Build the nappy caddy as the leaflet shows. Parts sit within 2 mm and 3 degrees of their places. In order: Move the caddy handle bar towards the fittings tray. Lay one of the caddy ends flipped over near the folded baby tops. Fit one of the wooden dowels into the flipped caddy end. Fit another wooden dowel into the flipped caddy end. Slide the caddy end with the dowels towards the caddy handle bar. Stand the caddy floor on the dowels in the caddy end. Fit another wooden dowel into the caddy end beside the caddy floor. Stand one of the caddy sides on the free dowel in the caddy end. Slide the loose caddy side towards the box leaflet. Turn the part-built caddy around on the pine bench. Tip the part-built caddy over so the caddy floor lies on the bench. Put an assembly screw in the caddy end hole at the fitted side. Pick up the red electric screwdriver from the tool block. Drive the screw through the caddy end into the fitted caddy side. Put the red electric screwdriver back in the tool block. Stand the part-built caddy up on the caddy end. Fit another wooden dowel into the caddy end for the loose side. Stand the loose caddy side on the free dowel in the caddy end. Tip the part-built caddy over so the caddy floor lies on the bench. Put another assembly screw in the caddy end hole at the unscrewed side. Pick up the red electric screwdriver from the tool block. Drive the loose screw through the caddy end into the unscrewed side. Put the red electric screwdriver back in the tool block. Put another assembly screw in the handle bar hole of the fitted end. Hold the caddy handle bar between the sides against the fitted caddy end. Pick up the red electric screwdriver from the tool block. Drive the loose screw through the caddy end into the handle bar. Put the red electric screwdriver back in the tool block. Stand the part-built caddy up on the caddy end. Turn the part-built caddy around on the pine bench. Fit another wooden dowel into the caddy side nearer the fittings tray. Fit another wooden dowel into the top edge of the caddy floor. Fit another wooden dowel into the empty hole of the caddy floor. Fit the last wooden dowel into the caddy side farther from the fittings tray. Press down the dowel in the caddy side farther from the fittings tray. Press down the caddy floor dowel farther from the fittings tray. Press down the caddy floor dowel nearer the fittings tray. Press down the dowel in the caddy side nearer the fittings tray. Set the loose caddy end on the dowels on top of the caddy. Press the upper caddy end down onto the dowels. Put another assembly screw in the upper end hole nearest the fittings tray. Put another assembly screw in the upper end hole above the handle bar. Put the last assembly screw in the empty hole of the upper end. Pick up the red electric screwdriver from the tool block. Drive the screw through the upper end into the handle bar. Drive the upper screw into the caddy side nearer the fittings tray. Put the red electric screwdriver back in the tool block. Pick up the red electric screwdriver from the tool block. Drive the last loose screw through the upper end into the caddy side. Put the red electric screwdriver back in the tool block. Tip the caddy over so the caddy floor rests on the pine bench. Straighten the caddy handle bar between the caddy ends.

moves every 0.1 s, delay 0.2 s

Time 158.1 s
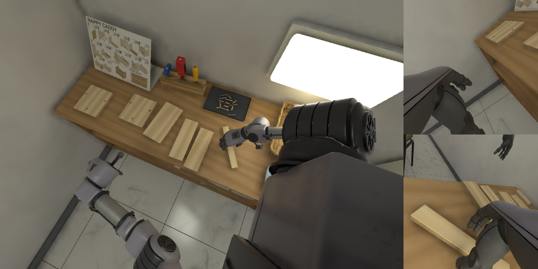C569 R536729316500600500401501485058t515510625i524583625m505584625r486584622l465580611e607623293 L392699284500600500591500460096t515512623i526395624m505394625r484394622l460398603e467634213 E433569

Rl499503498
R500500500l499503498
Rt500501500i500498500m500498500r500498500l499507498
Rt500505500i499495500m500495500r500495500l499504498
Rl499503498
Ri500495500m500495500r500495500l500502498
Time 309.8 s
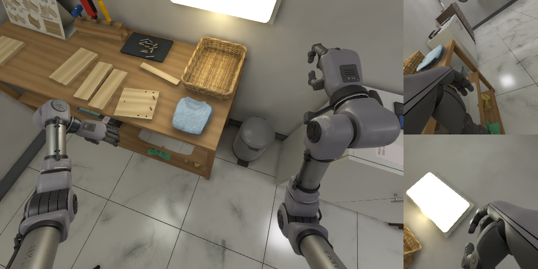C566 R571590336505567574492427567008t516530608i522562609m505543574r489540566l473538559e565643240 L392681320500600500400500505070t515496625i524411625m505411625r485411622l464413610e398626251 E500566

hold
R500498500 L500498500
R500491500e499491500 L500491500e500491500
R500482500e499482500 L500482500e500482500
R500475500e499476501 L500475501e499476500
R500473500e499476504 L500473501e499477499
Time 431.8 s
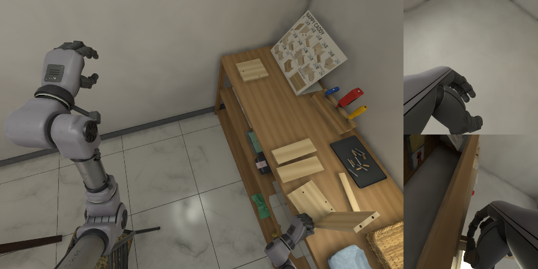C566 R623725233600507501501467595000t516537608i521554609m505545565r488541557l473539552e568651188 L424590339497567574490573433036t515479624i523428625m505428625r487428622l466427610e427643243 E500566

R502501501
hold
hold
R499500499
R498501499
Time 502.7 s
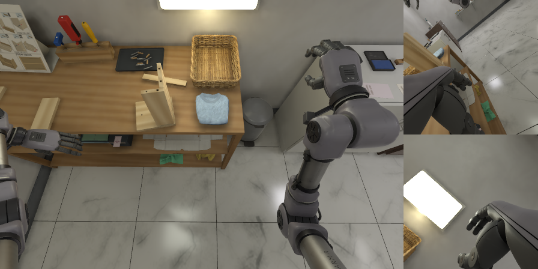C566 R571590336505567574492427567045t515517624i523577626m505577625r486578622l466578610e565643240 L357671306500600501400500496096t515512623i526394624m505394626r484394622l460398603e379614244 E500566

L534472538510506497500t500488500i499510501m500510500r501510500l502508504
L538468539511506497500t500490500i499511500m500511500r501511500l502509504
L539467537510505497500t500490500i499511500m500511500r501511500l502509503
L541465535510505497500t500490500i499510500m500511500r501511500l502509502
L541464533510505496500t500489500i499510500m500511500r501511500l502510501
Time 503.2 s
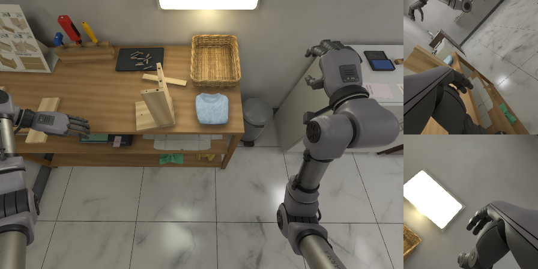C566 R571590336505567574492426567045t515517624i523577626m505577625r486578622l466578610e564643240 L374657324506598517400505506073t515495625i525408626m505407626r485407622l463409608e385614251 E500566

L540463531509505497500t499489500i499510500m500511500r501511500l502510500
L542462530509504497500i499510500m500512500r501511500l502510499
L543462529508503497500t500498500i500505500m500505500r500505500l501503499
L543462527507503496500t500498500i500505500m500505500r500505500l501503500
L544462525506502497500t501497499i500504499m500502499
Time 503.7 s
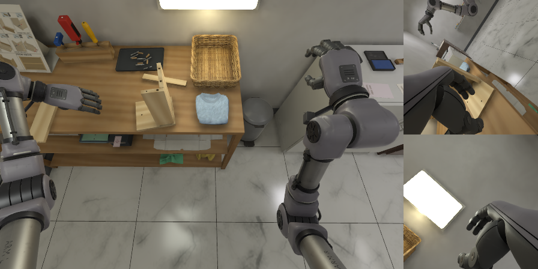C566 R571590336505567574492426567045t515517624i523577626m505577625r486578622l466578610e564643240 L396638341513594532401508515042t515480625i523423626m505424626r487424622l466425609e394613261 E500566

L546461524504500497500t501485497i499509498m500505499
L547463523502499497500t500499500i500502500m500502500l500501500
L549464523500497497500t500493499i500504500m500502500
L551469523497495497500t499507501i500497501m500499500
L554475523493492498500m500499500
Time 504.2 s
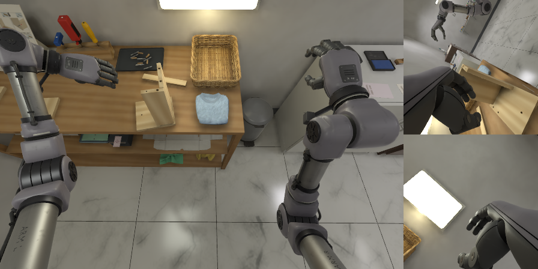C566 R571590336505567574492427567045t515517624i523577626m505577625r486578622l466578610e564643240 L420619353518591538402512517029t515473623i523430625m505428625r487427622l466426609e408608273 E500566

L559485522486489500500
L559496519481487503500
L552507511480487506500
L541514505481488508500
L530516500484490507500
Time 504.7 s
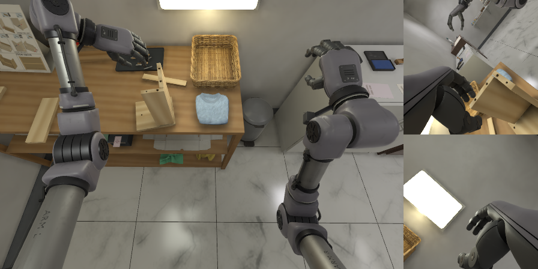C566 R571590336505567574492426567045t515517624i523577626m505577625r486578622l466578610e564643240 L448611363512597520401513496036t515478624i523428625m505427625r487427622l466427609e433597284 E500566

L520512499489493506500
L510507499494497504500
hold
hold
hold
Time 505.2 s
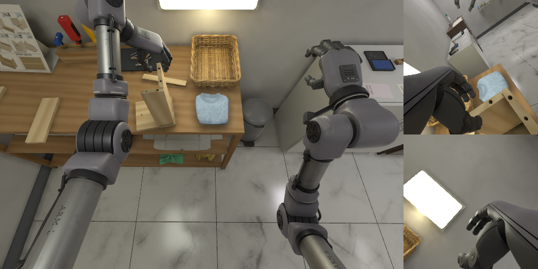C566 R571590336505567574492427567045t515517624i523577626m505577625r486578622l466578610e564643240 L460617362500600500402500482036t515478624i523428625m505427625r487427622l466427609e443592286 E500566

hold
hold
L499500500
hold
L499500500
hold
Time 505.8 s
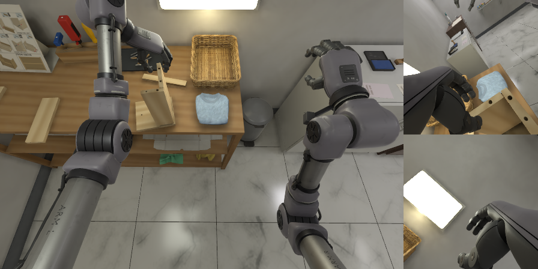C566 R571590336505567574492427567045t515517624i523577626m505577625r486578622l466578610e565643240 L459617362500600500402500483036t515479624i523428625m505427625r487427622l466427609e443593285 E500566

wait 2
L500510500
L501520500
L501528500
L501527500
L501524500
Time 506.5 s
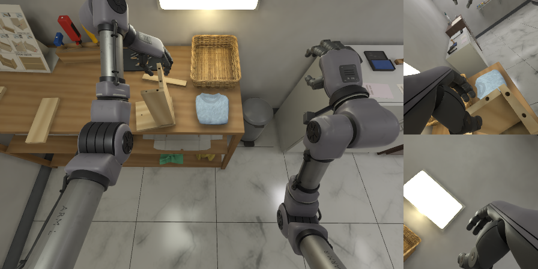C566 R571590336505567574492427567045t515517624i523577626m505577625r486578622l466578610e565643240 L459623362500600500402500483036t515479624i523428625m505427625r487427622l466427609e443596285 E500566

L501517500
L501509500
L500503500
hold
hold
